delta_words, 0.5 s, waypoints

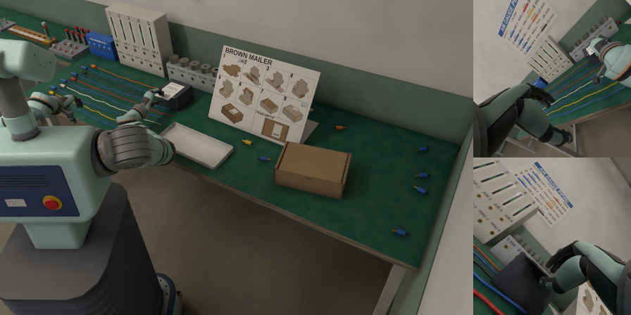R -375 958 1366, 46 54 71, 29 -84 45, 18, tips 13 24 104, 18 55 105, 4 55 105. L -646 878 1178, 4 96 28, -10 28 -95, 59, tips 13 -4 105, 18 -75 105, 4 -75 105. Base. Camera 1037, -4 70 72, 100 5 0

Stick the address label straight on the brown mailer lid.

R right 9 away 14 tipaway 0 close 2t500502500i500498500m500498500 L right 0 close 1t500500500i500499500m500500501
